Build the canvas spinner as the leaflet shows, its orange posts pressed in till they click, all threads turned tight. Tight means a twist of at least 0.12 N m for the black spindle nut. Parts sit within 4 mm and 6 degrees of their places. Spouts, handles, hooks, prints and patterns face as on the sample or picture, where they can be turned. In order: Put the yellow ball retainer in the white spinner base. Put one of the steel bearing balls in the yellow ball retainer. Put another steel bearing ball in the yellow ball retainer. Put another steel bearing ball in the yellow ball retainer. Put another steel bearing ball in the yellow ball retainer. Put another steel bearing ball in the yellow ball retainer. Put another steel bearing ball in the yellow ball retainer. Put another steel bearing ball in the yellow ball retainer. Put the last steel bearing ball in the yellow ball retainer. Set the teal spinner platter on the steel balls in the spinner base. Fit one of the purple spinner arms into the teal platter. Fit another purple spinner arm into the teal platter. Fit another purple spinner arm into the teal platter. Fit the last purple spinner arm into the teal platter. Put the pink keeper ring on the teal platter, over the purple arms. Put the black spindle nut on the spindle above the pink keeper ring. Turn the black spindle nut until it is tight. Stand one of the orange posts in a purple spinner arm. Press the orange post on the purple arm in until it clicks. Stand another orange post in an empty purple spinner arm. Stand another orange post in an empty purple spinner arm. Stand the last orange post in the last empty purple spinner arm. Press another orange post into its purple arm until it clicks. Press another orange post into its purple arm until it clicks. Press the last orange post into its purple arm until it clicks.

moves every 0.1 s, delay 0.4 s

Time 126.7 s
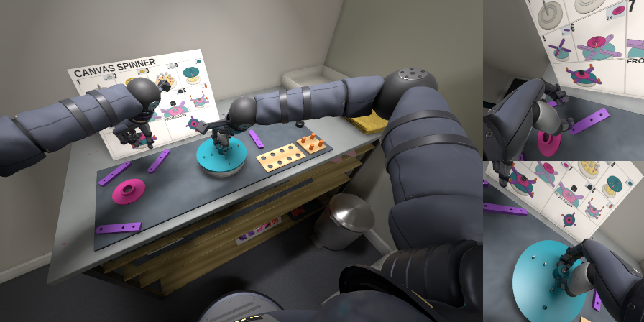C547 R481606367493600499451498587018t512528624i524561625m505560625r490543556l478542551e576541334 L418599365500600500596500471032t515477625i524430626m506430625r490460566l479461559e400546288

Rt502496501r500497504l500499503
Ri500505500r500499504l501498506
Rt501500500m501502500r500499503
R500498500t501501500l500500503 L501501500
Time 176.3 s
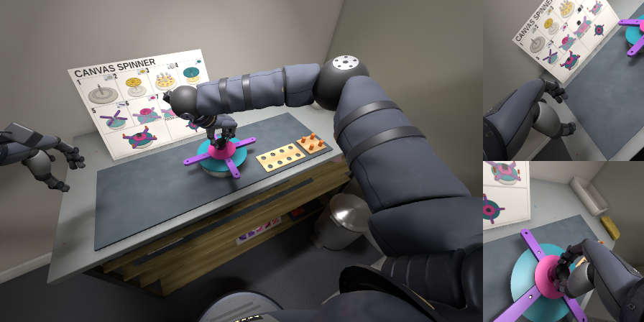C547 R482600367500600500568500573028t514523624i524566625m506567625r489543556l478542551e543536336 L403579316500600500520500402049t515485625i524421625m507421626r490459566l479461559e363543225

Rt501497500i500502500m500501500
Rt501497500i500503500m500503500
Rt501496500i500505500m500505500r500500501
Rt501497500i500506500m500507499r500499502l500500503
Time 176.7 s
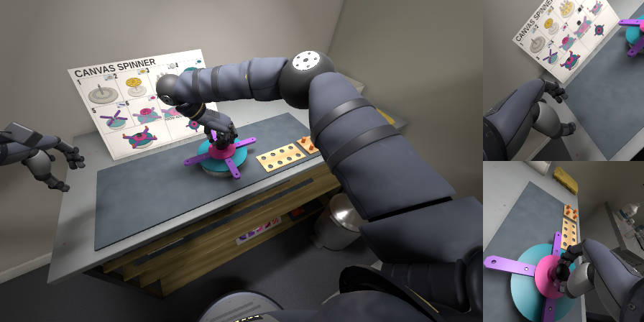C547 R482599367501600500599500516030t513523624i524567625m506568625r489543556l478542551e528534333 L403579316500600500520500402049t515485625i524421625m507421626r490459566l479461559e363543225

Rt501499500m500505500r500498506l501498505
Ri500503500r500499504l500499503
Rr501497504l501498505
R501500501500499500500t501500500r501498504
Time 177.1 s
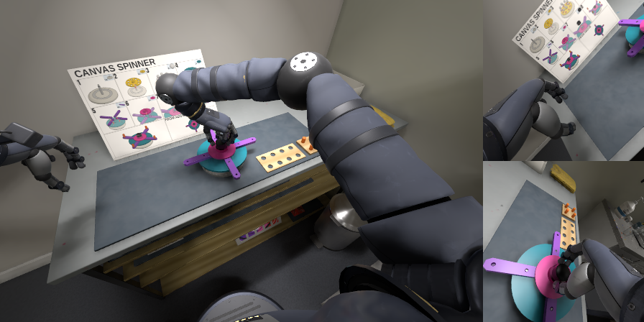C547 R482599367500600500599500514036t514519624i524570625m506571626r489543556l478542551e527534333 L403579315500600500520500402049t515485625i524421625m507421626r490459566l479461559e363543225

R504500506500494500500
R507499512500489500500r500500502l500500502
R510499516500487500500r500501501
R512500517500487500500r499501501l500500501
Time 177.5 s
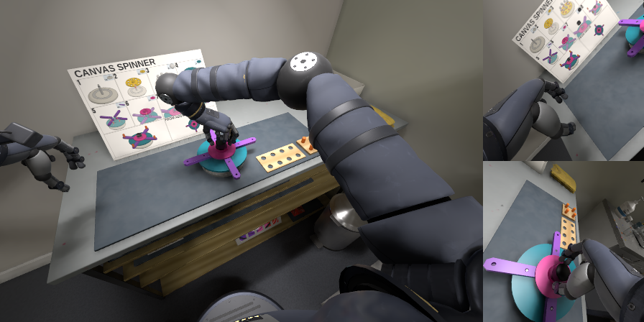C547 R482599367500600500599500514043t514518624i524575625m506576626r490541561l478540555e527534333 L403579315500600500520500402049t515485625i524421625m507421626r490459566l479461559e363543225

R516500513500486500500t500503500
R518500507500486500500t499504500r500501501
R518500498500486500500t498505500e526490502
R515500491500486500500r500500501e525488500
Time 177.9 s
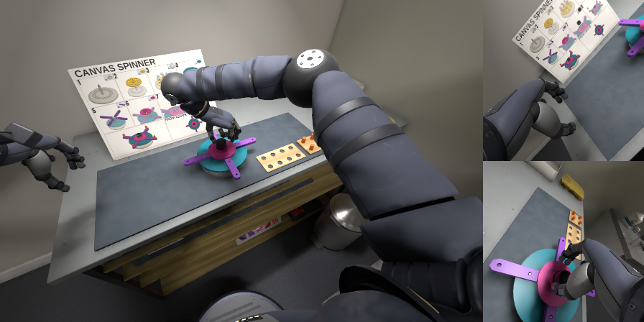C547 R485599373500600500595500530046t515515624i524575625m506576626r491539565l478539559e532533334 L403579316500600500520500402049t515485625i524421625m507421626r490459566l479461559e363543225

R508500485500486500500t496501500
R501500482500486500500t496498500
R492501482500486500500t496496500
R485501486500486500500t498494500
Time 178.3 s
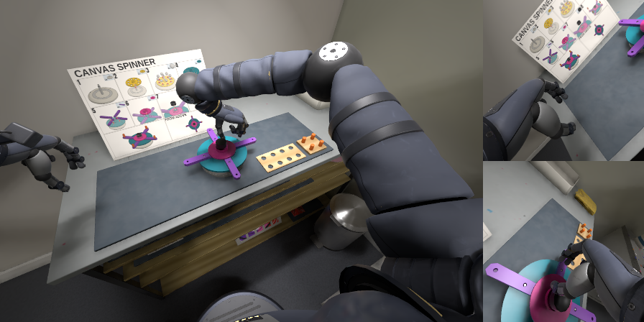C547 R491599375500600500588500547042t518519625i524575625m506576626r490540566l478539560e540530334 L403579315500600500520500402049t515485625i524421625m507421626r490459566l479461559e363543224

R479501492500486500500t500492500
R477500499500487500500t502493500
R477500507500487500500t504494501
R481500514500486500500t506498501
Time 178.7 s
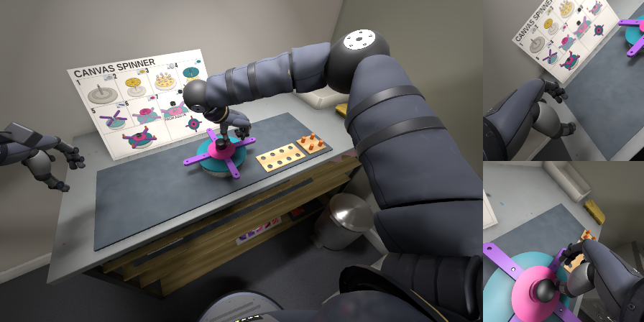C547 R491599368500600500575500566037t512523624i524575625m506576626r490540566l478539560e546527334 L403579316500600500520500402049t515485625i524421625m507421626r490459566l479461559e362543225

R488500519500486501500t506501501e497500500
R495500521500487501500t505504500
R503500519500487500500t503505500
R509500516500487500500t501505499
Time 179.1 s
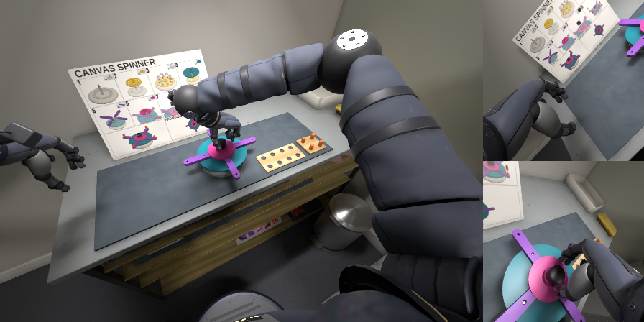C547 R484599368501600500562499578047t510514624i524575625m506576626r490540566l478539560e543527334 L403579316500600500520500402049t515485625i524421625m507421626r490459566l479461559e363543225

R514501510500486500500t499505499
R517501504500486500500t497505499
R517501495500486500500t495502500
R513501488500486500500t494499500
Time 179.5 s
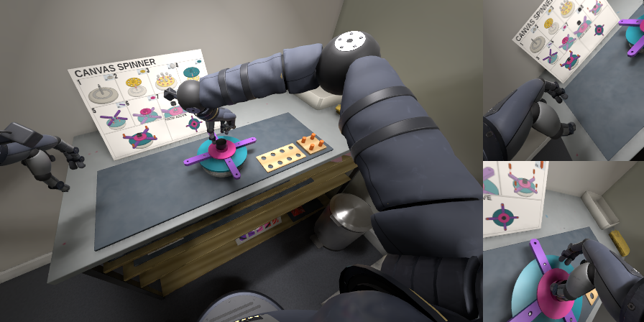C547 R481599376500600500545500589047t518514625i524575625m506576626r490540566l478539560e545528334 L403579316500600500520500402049t515485625i524421625m507421626r490459566l479461559e363543225

R507501482500486500500t495496501e519495497
R499501479500486500500t496494501e514494497
R490500480500487500500t499493501e507496498
R484500484500487500500t500493501e500500500
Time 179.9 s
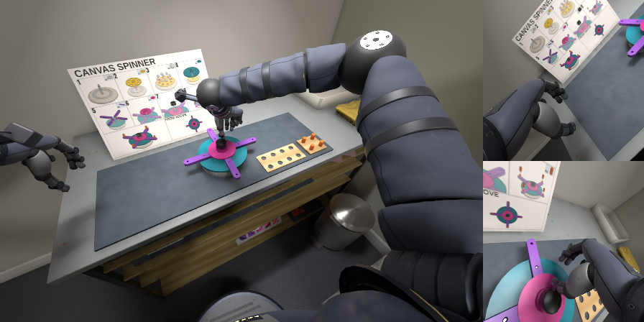C547 R487599378500600500523500597037t518524623i524575625m506576626r490540566l478539560e558527334 L403579315500600500520500402049t515485625i524421625m507421626r490459566l479461559e363543224

R479500490499486500500t503495501e494501501
R477500497499486500500t504497501e491500501
R478500506500487501500t505500500
R481500512500487501500t505503500
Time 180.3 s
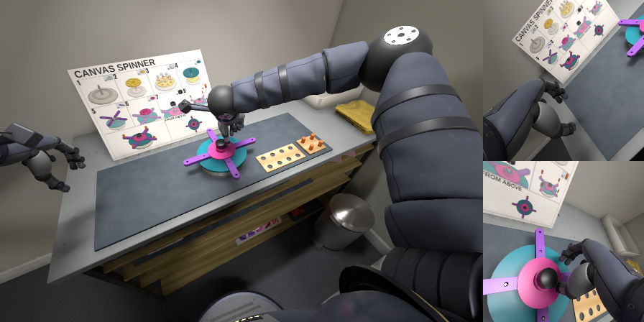C547 R487600372500600500505500600040t511520624i524575625m506576626r490540566l478539560e561526333 L403579316500600500520500402049t515485625i524421625m507421626r490459566l479461559e362543225

R488500517500487500500t504505500
R496500519500487500500t502506499
R504500518501487500500t500507499
R511501515501486500500t497506499
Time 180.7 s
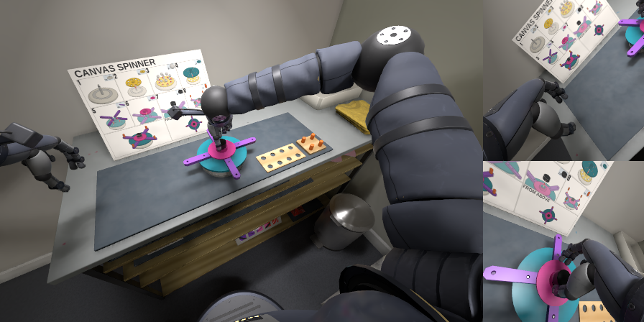C547 R478600370500600500484500599049t513512625i524575625m506576626r490540566l478539560e558526334 L403579316500600500520500402049t515485625i524421625m507421626r490459566l479461559e363543225

R516501508500486501500t495503500
R519501500499486501500t494500500
R517502491499486500500t495497500e524500495
R513502485500487500500t496494501
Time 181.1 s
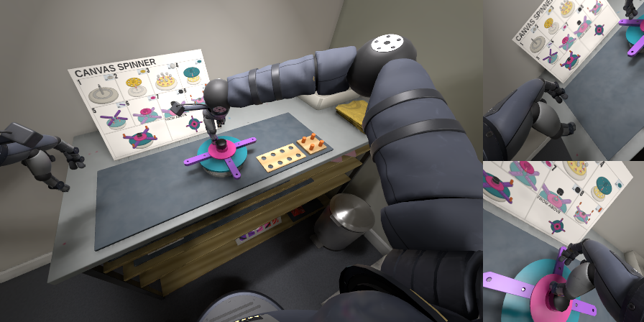C547 R475600378500600500463500593041t520519624i524575625m506576626r490540566l478539560e561530335 L403579315500600500520500402049t515485625i524421625m507421626r490459566l479461559e363543225

R506500480500487500500t499494501
R501499478500486500500t500493501
R498500480500486500500t502495500
R498500484500488500500t504497500
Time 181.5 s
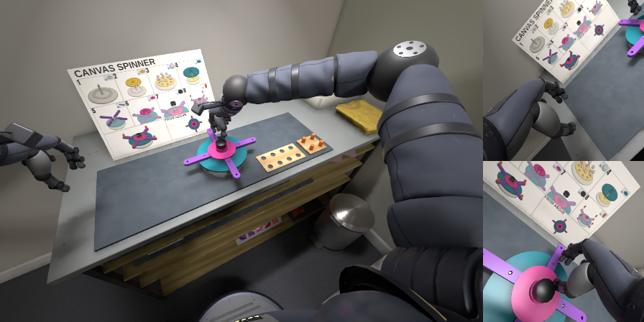C547 R481600378500600500446500584037t514524624i524575625m506576626r490540566l478539560e569530333 L403579315500600500520500402049t515485625i524421625m507421626r490459566l479461559e363543224

R499501491500493500500t503500500
Rt502502500
R500500500
hold
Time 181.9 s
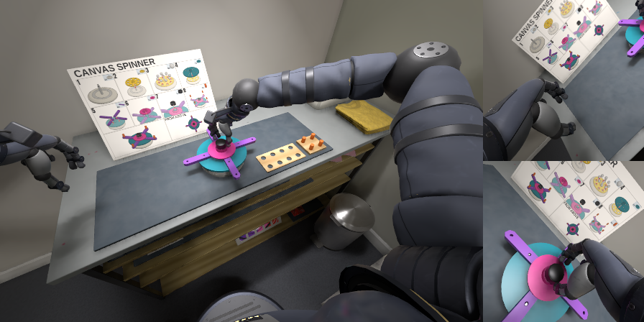C547 R482600369500600500430500571044t512517624i524575625m506576626r490540566l478539560e575531332 L403579315500600500520500402049t515485625i524421625m507421626r490459566l479461559e363543225

R500499500500499500500
R500499500500493500500
R500500500500485500500
R501500500499476500500
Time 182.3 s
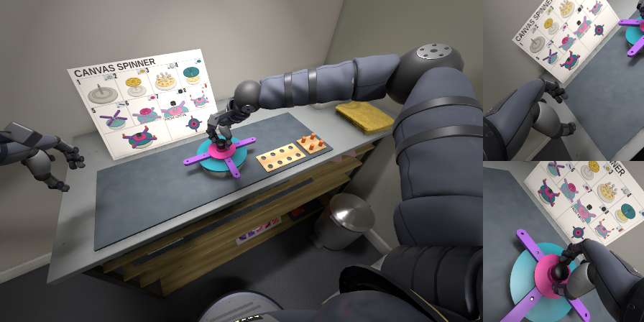C547 R482600367500600500426500567043t515518624i524575625m506576626r490540566l478539560e576531332 L403579315500600500520500402049t515485625i524421625m507421626r490459566l479461559e363543225

R500500500499470500500
R500500500500467500500e502532505
R500500500501463500500e497546507
R501501500500459500500e487547507 Le500500500
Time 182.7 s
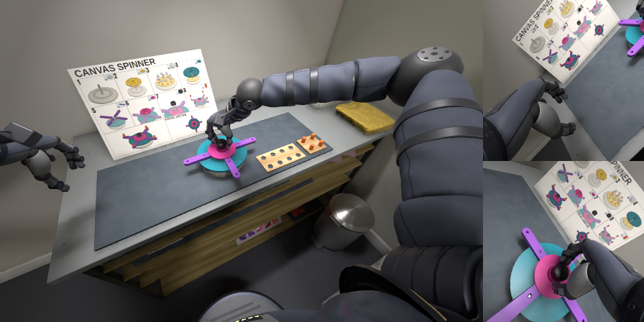C547 R482600367500600500416500554043t515518624i524575625m506576626r490540566l478539560e577532332 L403579316500600500520500402049t515485625i524421625m507421626r490459566l479461559e363543225

R501501500500455500500
R500501500500450500500
R499499500500457500500
R499499499500477500500
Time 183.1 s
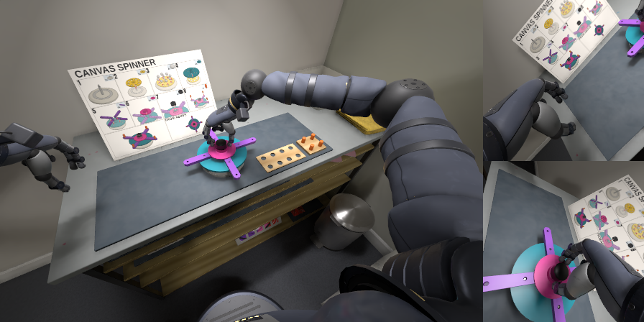C547 R482600367500600500400500506043t515518624i524575625m506576626r490540566l478539560e578546333 L403579316500600500520500402049t515485625i524421625m507421626r490459566l479461559e363543225

hold
R501500500
hold
Rt500505500i500496500m500494500
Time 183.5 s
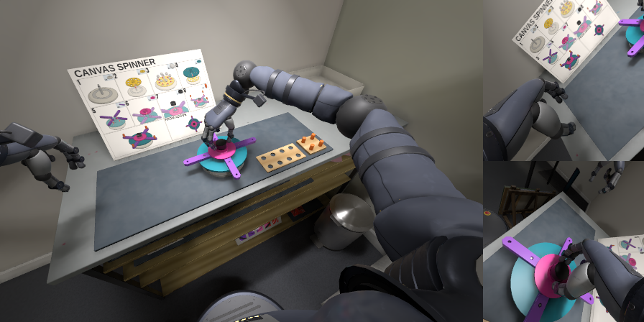C547 R482600367500600499417499444043t515518624i524575625m506576626r490540566l478539560e563556337 L403579315500600500520500402049t515485625i524421625m507421626r490459566l479461559e363543224

hold
Ri500496500m500494500
Rt500504500i500496500m500494500
Rt500504500i500496500m500494500
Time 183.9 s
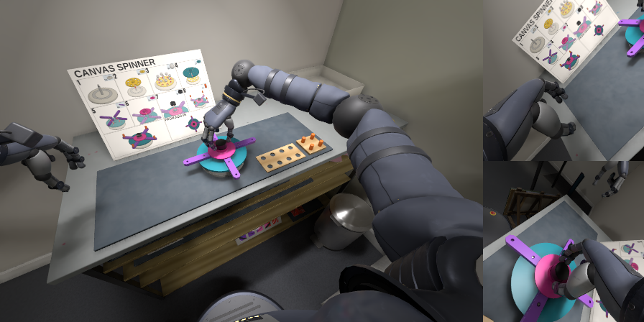C547 R482600367500600499417500444043t515518624i524575625m506576626r490540566l478539560e562556337 L403579315500600500520500402049t515485625i524421625m507421626r490459566l479461559e362543225

Rt500499500i500501500m500499499
Rt500508499i499497500m500496498r500500499l501500499
Rt501517496i499494499m500492497r500500497l501500497
Rt502524493i499489497m500489496
Rt502521494m500488496r500500497
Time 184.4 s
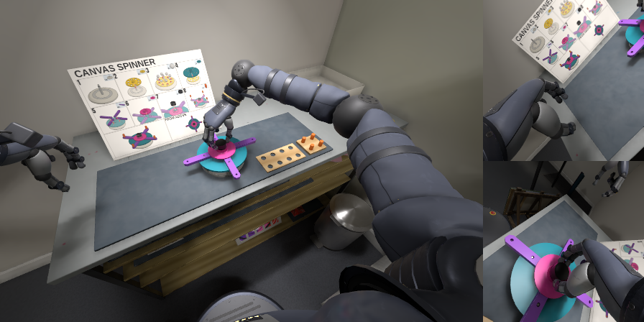C547 R482600367500600500417500444032t515522625i524570625m506569626r490540566l478539560e563555337 L403579316500600500520500402049t515485625i524421625m507421626r490459566l479461559e363543225

R500499500500505500500t502522493i499488497m500486495r500500497l501500498
R500499500500516500500l501500498
R501499499501524500500r500500497l500500498
R501499499501527500500m499488496r500500497l500500498
R501499500500528500500e522492495
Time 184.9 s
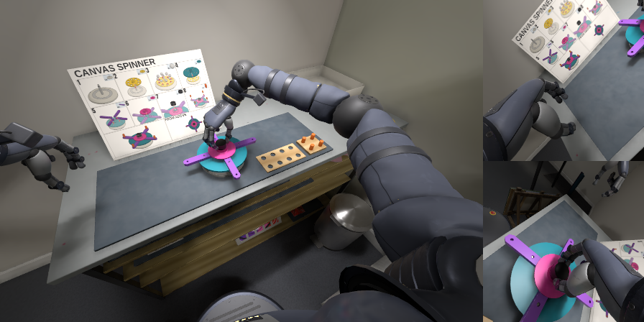C547 R482600367500600499417500444029t515525624i524569625m506569625r490540563l479539557e563555337 L403579315500600500520500402049t515485625i524421625m507421626r490459566l479461559e363543224

R500499500500528500500r500501497l500501498
R500499500500527500500
R500499500500527500500
R500499500500528500500t504523493r500501499l500501499
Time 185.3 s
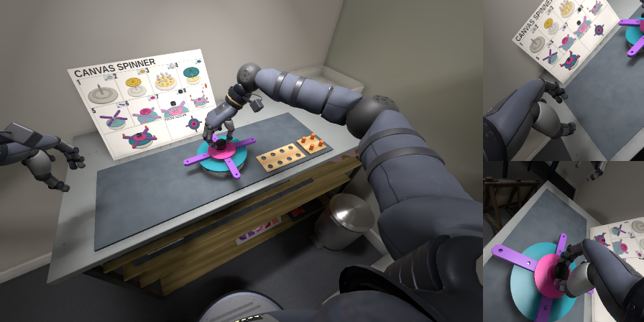C547 R482600367500600500404500472028t514525624i524568625m507568625r490540560l479539554e571555335 L403579315500600500520500402049t515485625i524421625m507421626r490459566l479461559e363543225

R500499500500528500500e507483497
R500499500500528500500
R500499500500528500500r499501499l500501499
R500499500500528500500
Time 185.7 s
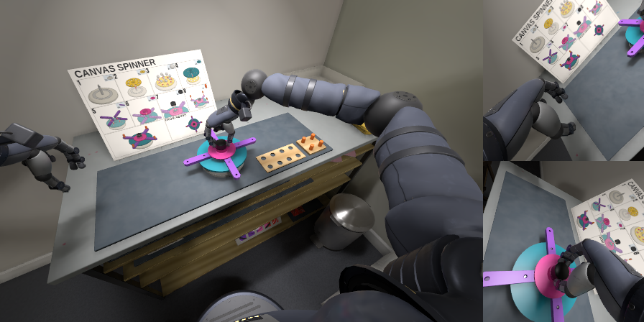C547 R482600367500600500401500513028t514525624i524568625m506568625r490540557l479540552e578552333 L403579315500600500520500402049t515485625i524421625m507421626r490459566l479461559e363543225

R499499500500528499500
R499499500500528499500r500502499
R499499500500527500500
R499499500500527500500
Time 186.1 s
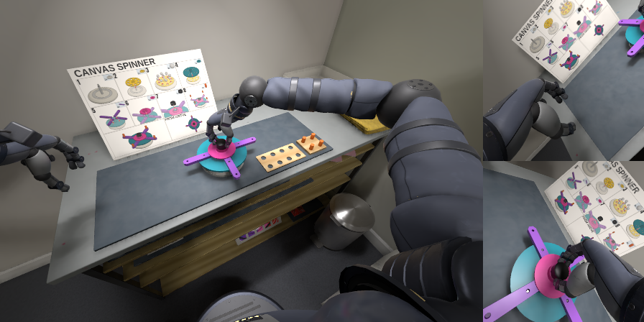C547 R482600367499600500415500552028t515525624i524568625m506567625r490541557l478541552e580545333 L403579315500600500520500402049t515485625i524421625m507421626r490459566l479461559e363543225

R499499500500528500500e481494505
R499499500500528500500
R499499500499528500500
R499499500499528500500
